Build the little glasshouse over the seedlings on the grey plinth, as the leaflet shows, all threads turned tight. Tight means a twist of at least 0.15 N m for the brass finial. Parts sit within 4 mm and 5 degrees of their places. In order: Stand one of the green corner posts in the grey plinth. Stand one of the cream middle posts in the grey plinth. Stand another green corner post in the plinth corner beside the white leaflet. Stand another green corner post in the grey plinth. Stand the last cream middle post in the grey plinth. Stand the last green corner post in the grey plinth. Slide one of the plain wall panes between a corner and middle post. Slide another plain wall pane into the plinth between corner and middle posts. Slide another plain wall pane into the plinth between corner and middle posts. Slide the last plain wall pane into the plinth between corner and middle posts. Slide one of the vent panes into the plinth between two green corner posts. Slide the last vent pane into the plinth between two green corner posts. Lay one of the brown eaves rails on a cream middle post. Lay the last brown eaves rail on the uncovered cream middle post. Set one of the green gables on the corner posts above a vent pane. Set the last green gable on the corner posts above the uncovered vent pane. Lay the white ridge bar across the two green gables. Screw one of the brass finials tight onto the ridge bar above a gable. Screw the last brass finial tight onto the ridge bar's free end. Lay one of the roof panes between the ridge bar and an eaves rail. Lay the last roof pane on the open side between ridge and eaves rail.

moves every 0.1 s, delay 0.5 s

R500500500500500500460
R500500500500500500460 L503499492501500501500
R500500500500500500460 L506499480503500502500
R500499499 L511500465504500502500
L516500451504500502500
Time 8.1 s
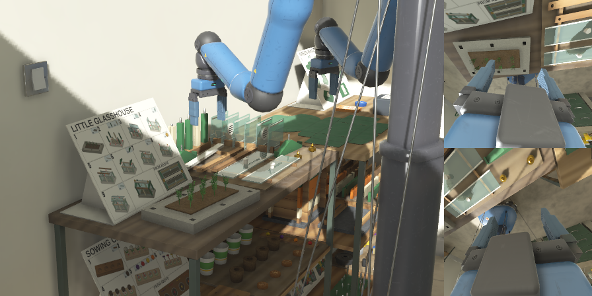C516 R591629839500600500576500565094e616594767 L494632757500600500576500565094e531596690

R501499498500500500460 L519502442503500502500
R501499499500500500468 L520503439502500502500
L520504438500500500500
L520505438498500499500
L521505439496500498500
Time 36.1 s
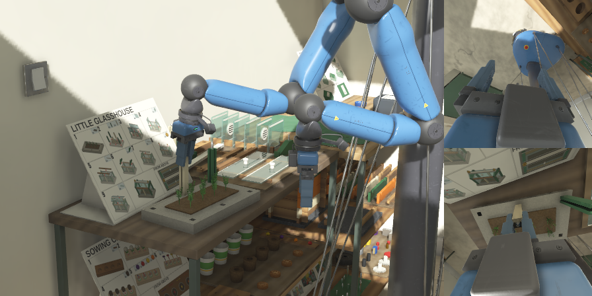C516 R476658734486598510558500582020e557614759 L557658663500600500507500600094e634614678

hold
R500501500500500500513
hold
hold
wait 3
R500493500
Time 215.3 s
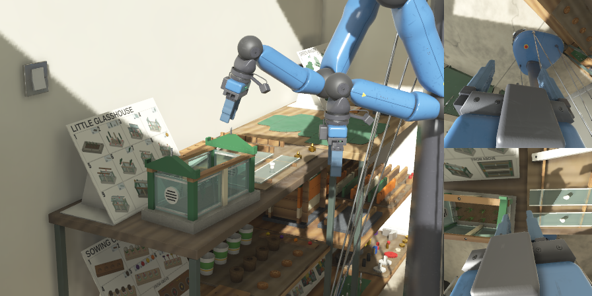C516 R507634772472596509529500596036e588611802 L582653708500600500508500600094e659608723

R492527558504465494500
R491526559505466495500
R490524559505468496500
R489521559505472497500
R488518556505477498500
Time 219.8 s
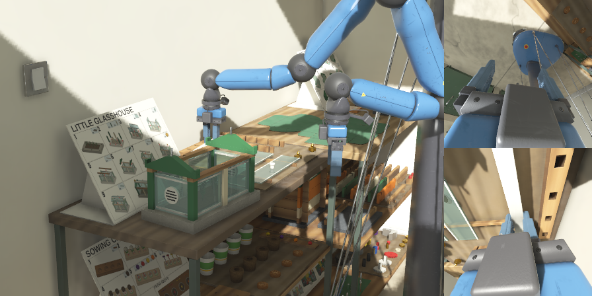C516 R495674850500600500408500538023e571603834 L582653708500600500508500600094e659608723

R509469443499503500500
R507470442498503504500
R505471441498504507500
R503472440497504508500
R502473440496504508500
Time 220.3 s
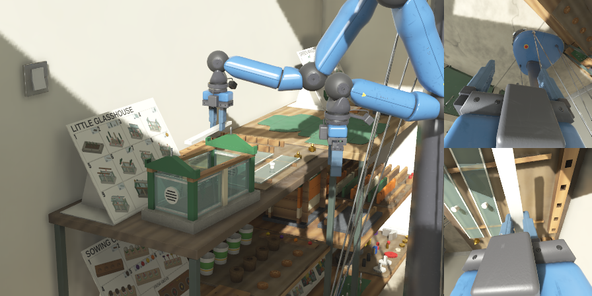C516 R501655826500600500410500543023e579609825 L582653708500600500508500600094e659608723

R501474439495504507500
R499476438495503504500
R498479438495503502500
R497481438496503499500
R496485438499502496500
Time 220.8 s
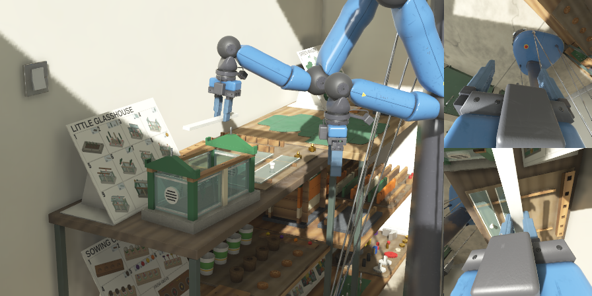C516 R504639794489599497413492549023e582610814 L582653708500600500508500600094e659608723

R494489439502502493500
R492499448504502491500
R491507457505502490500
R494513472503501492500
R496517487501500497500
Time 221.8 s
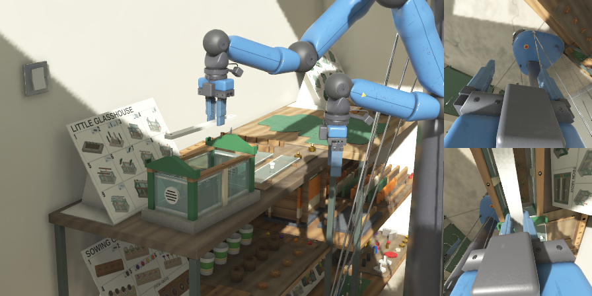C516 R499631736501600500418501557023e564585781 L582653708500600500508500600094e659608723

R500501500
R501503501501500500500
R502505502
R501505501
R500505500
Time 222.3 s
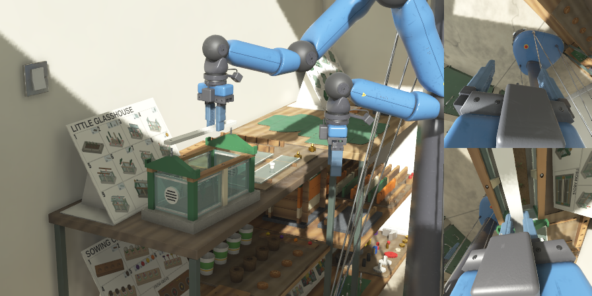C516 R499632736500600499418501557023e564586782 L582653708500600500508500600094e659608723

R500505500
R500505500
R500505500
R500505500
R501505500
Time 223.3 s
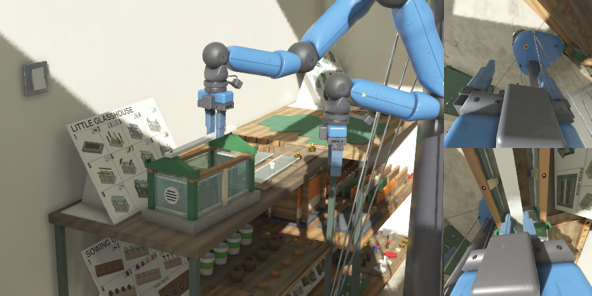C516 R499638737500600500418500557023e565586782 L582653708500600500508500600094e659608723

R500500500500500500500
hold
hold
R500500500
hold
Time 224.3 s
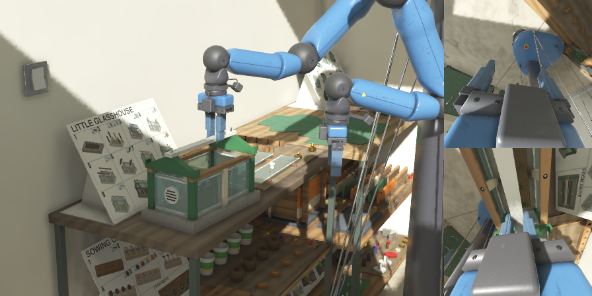C516 R500640737500600499418500557023e565587782 L582653708500600500508500600094e659608723

R500499500
R500491500
R501482502
R507478511500499500500
R516480522499497501497
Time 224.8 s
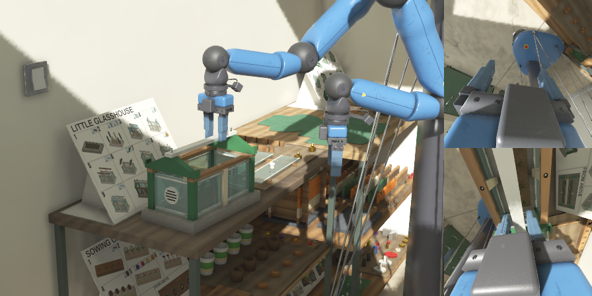C516 R500640737501600500418500557036e565587782 L582653708500600500508500600094e659608723

R521487528497496505500
R524495530495496510500
R526500531494495511500
R531508534496494508500
R536517537499492505500
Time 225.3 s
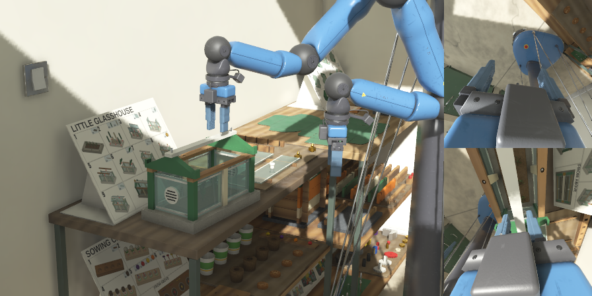C516 R502632740500600500417500556036e566588783 L582653708500600500508500600094e659608723

R536526538502491500500
R534533538504492496500
R530538537506492493500
R525541537507492491500
R518540537506494491500
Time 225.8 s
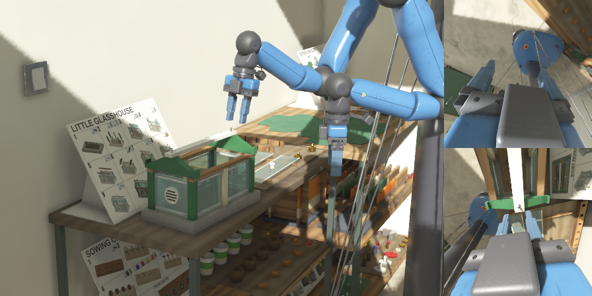C516 R517632758484598491413491548033e584608798 L582653708500600500508500600094e659608723

R513537535504495493500
R508527528502496496500
R505516520
R503507511
hold
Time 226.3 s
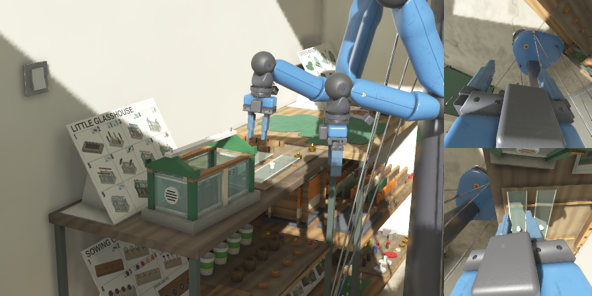C516 R533652778496600497406497533033e603617812 L582653708500600500508500600094e659608723

hold
hold
hold
L500499500
R500495500e500495500 L500494500e500495500
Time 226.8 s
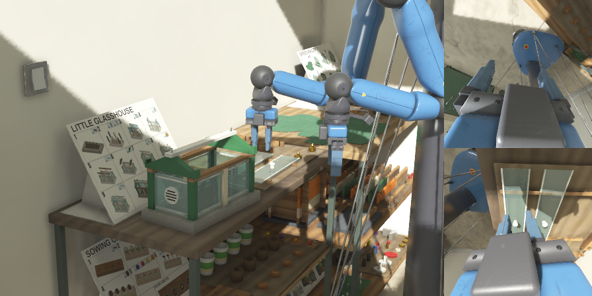C516 R536662790501600500404501529033e609619817 L582653708500600500508500600094e659608723

R500486500e500486500 L500487500e500486500
R500479500e500480500 L500480500e500480500
R500476500e499479500 L500476500e500479500
R500475500e499479500 L500475500e499480500
R500478500e500479500 L500478500e500480500
R500485500e501480500 L500484500e501479500
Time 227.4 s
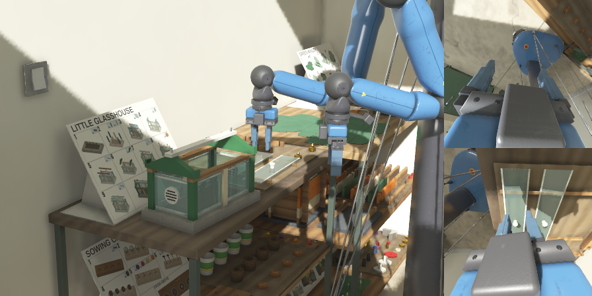C516 R536660790501600500404501529033e609616817 L582651708500600500508500600094e659606723

R501493500e501488500 Le501487500
hold
R500500500
hold
hold
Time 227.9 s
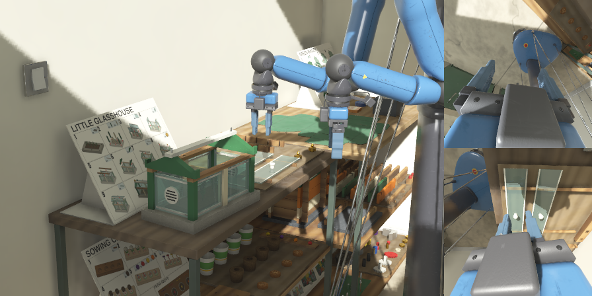C516 R536648790500600500404500529033e609604817 L582639708500600500508500600094e659594723

R507502510500499500500
R514505520500498500500
R522510532500496500500
R528514541500494500500
R532517545500492500500
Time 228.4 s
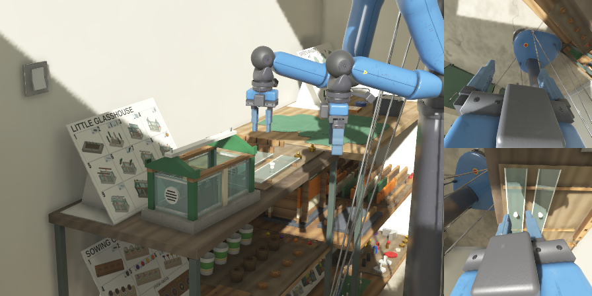C516 R536647790501600500404501529033e609604817 L582638708500600500508500600094e659593723

R532519545500491500500
R531521545501491500500
R531521545501490501500
R531522545501491501500
R530523545501492500500
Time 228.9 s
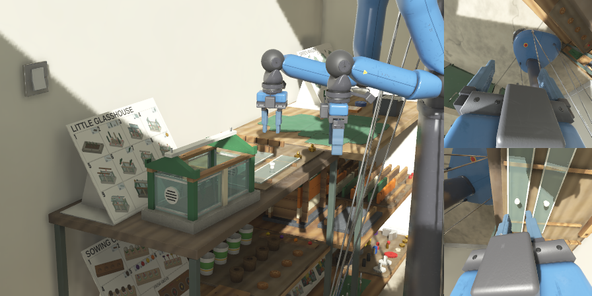C516 R546652805501600500402501522033e621605821 L582638708500600500508500600094e659593723

R527523540501493500500
R522522532501495500500
R513521520501497500500
R505519508
R501512502
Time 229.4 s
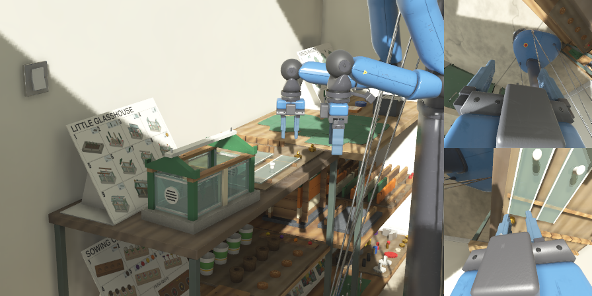C516 R564664830500600499400500505033e642603820 L582638708500600500508500600094e659593723

hold
hold
hold
R499502501500500500503
R499506502
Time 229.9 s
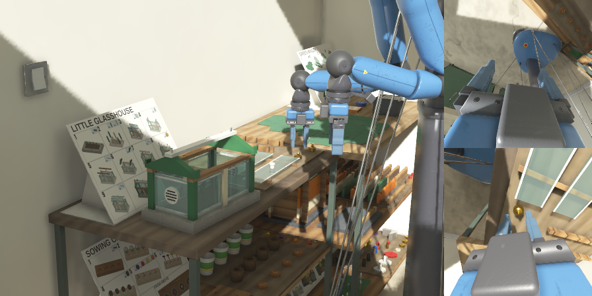C516 R572675842500600500400500498033e645602813 L582638708500600500508500600094e659593723

R499509501
R500510500
R500510500500500500503
R500511500
R500511500
R501510500
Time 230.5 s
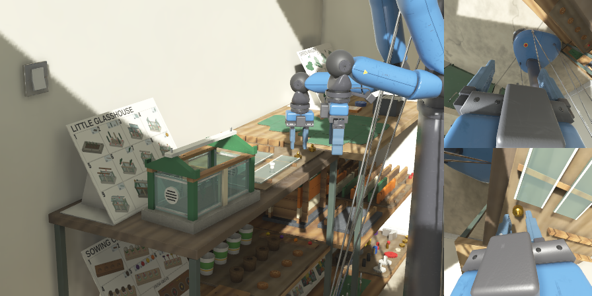C516 R572677842500600500400500498033e645602814 L582638708500600500508500600094e659593723

R500508500
R500505500
hold
hold
R500500500500500500464
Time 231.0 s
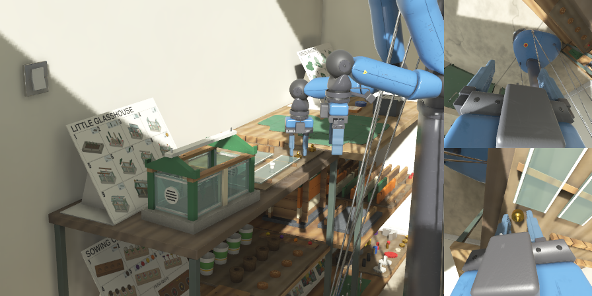C516 R572683842500600500400500498036e643603814 L582638708500600500508500600094e659593723

hold
hold
hold
hold
hold
R500499500
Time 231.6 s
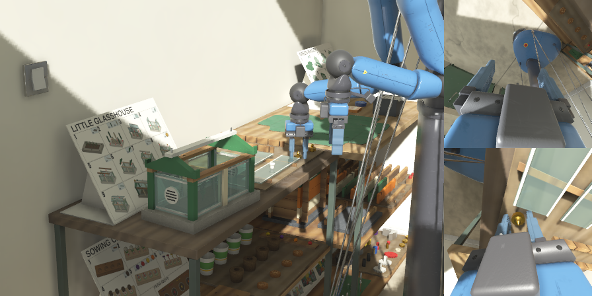C516 R572686842500600500400500498036e643603814 L582638708500600500508500600094e659593723

R500495500
R500491500
R500486500
R500483500
R500487500
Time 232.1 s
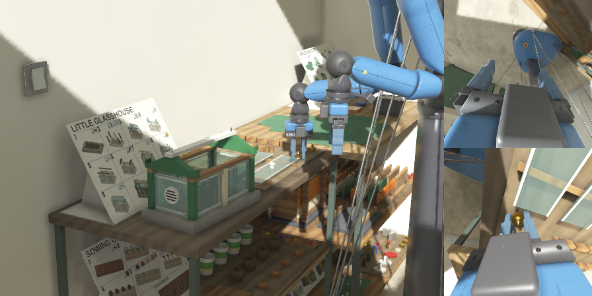C516 R572686842500600500400500498026e642603814 L582638708500600500508500600094e659593723

R500493500
hold
R500499500
hold
hold
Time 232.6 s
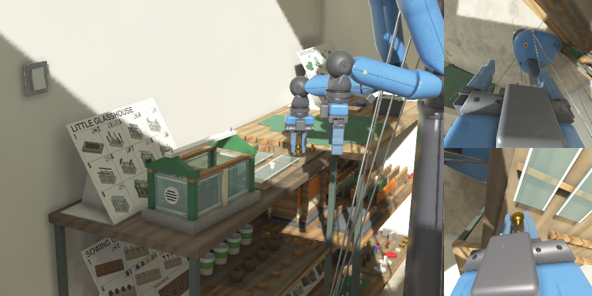C516 R572679842500600500400500498026e644602814 L582638708500600500508500600094e659593723

R496492493500497500500
R490483484500495500500
R481478473500491500500
R474475463499487500500
R470473457499483500500
R469472456499480500500
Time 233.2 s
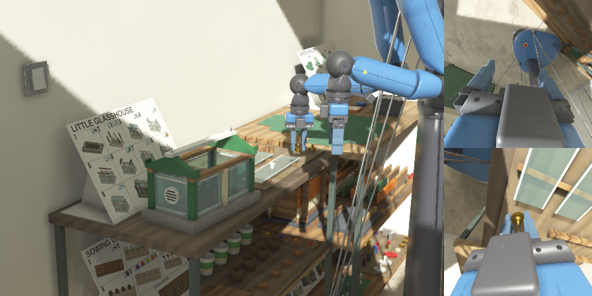C516 R571678842500600500400500498026e644602814 L582638708500600500508500600094e659593723

R469472456499478500500
R469472455499476499500
R470471455499475499500
R470471455499474500500
R469471455499473500500
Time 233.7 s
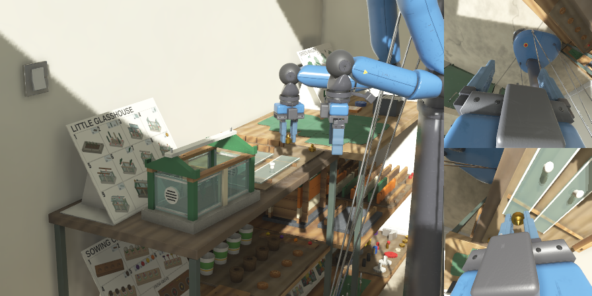C516 R559664824500600501403500474026e640603821 L582638708500600500508500600094e659593723

R469471455499473500500
R468472455499474502500
R468473455498475504500
R469473455498477504500
R469474454498478504500
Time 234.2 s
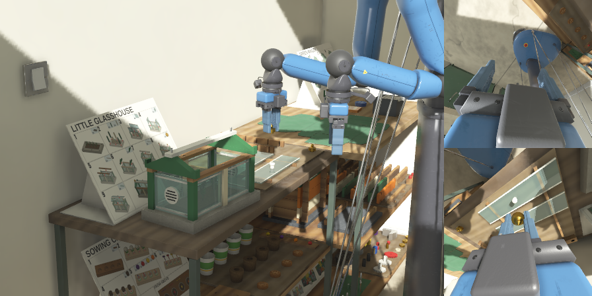C516 R543649799500600500426500433026e620605821 L582638708500600500508500600094e659593723

R468477454499480502500
R469481455501483499500
R474489461502487497500
R480498469502491496500
R488508482501495498500
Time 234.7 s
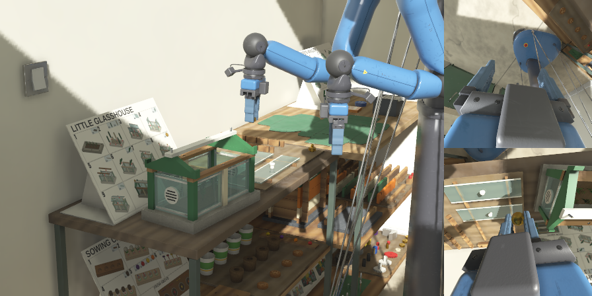C516 R525634774496600498465497406026e598601810 L582638708500600500508500600094e659593723

R496513494
R501509500
hold
R501500501500500500500
hold
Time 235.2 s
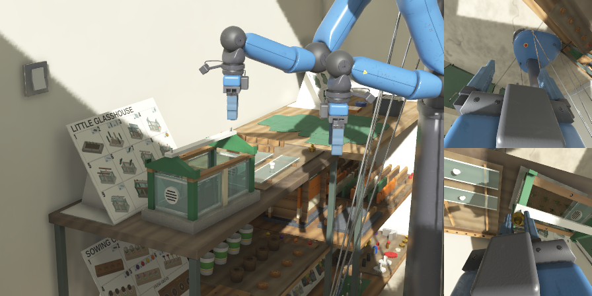C516 R511628753501600500491500400026e578588795 L582638708500600500508500600094e659593723

hold
hold
R499501500
R498502501
R498503501
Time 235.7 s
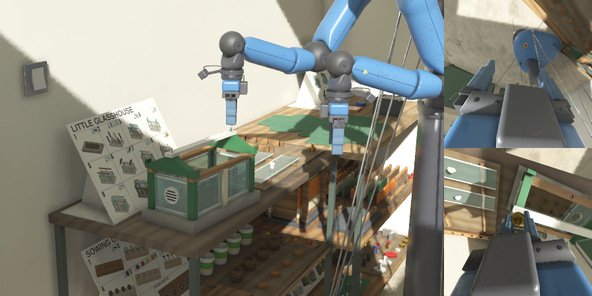C516 R511632753500600500491500400026e578588794 L582638708500600500508500600094e659593723

R499505500
R500505499
R501505500
R501500500
hold
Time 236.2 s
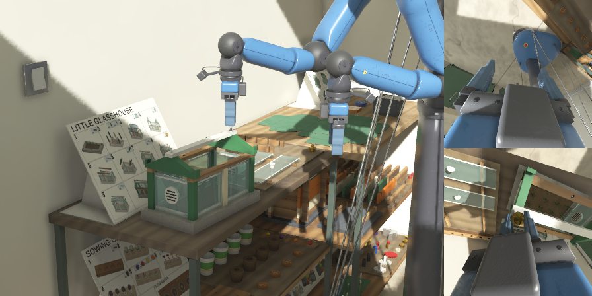C516 R510632753500600500491500400026e577587794 L582638708500600500508500600094e659593723

R499500500
hold
hold
hold
R501495500
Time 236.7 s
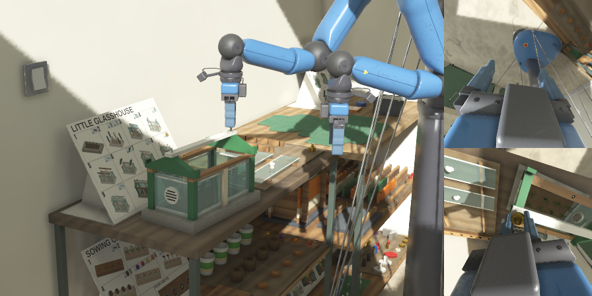C516 R510633753500600500491500400026e577587794 L582638708500600500508500600094e659593723

R501492500
hold
R500498500
hold
hold
R500500500
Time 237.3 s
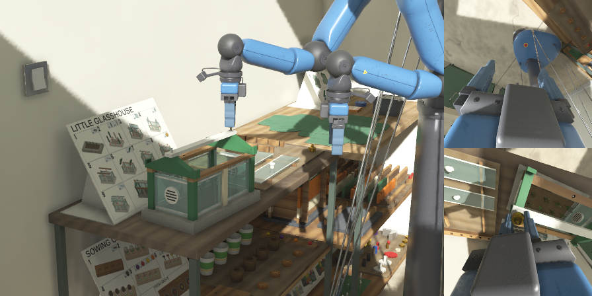C516 R510633753500600500491500400026e577587794 L582638708500600500508500600094e659593723

R500502500
R501504500501500499500
R501505500
R500505500
R500505500
R500505500
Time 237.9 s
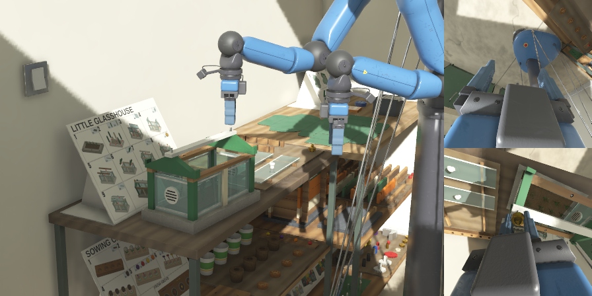C516 R510631753500600500491500400026e577587794 L582638708500600500508500600094e659593723

R500505500
R501505500
hold
R500500500
hold
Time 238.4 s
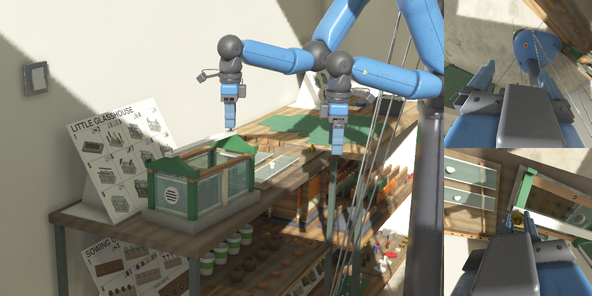C516 R510634753501600501491501400026e577587794 L582638708500600500508500600094e659593723

hold
hold
hold
hold
R500500501500523500500
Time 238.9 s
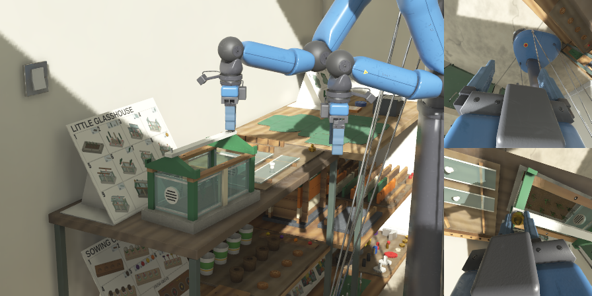C516 R511635752501600501491501400026e577587794 L582638708500600500508500600094e659593723

R500500500500547501500
R500500500500554501500
R500500500500554500500
R500500500500554500500
R500500500501554500500
R500500500501554500500
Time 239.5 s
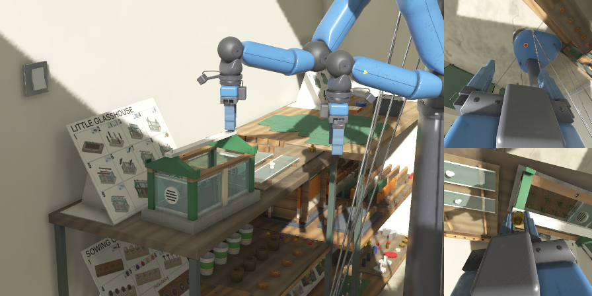C516 R510635753501600501477501403026e577587794 L582638708500600500508500600094e659593723

R500500500500554500500
R500500500500555500500
R500500500501555500500
R500500500501554500500
R500500500500554500500
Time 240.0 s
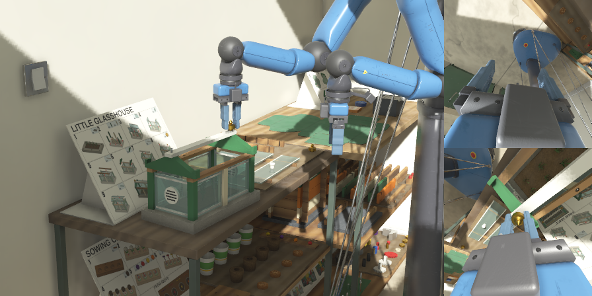C516 R511635753501600500405501470026e578587794 L582638708500600500508500600094e659593723

R500500500500554500500
R500500500500554500500
R500500500500555500500
R500500500500555500500
R500500500500554500500
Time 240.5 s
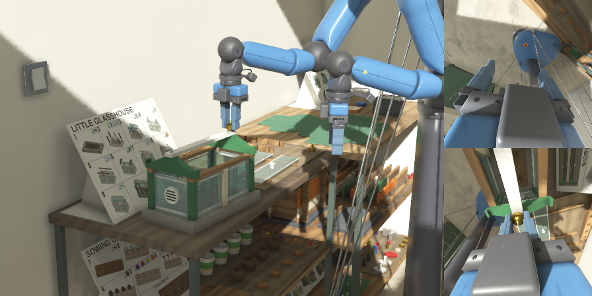C516 R511635753501600501426500567026e577587794 L582638708500600500508500600094e659593723

R500500500501554500500
R500500500501554500500
R500500500500554500500
R500500501500554500500
R500500501500555500500
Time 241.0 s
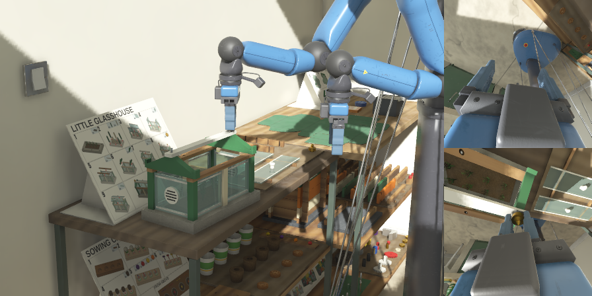C516 R511635752501600500520500598026e578587794 L582638708500600500508500600094e659593723

R500500500500555500500
R500500500500554500500
R500500500501554500500
R500501500501550500510
R500501500500531500500
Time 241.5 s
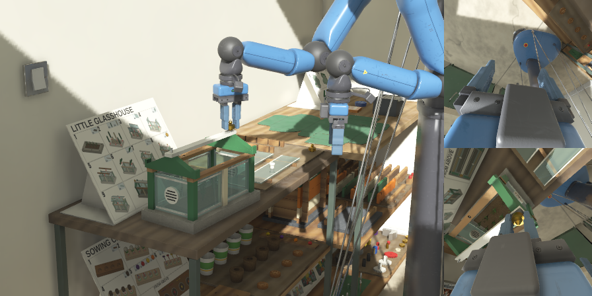C516 R510635752501600500594499533026e577587794 L582638708500600500508500600094e659593723

R501500501500511500500
hold
R500500500500496500500
R500500499500478500500
R500499499500458500500
